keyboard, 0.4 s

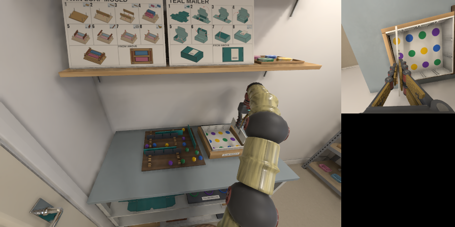R 494 547 653, 0 100 0, -100 0 7, 4. Base. Camera 707, 0 56 83, 100 0 0

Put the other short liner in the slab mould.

> f18 x4
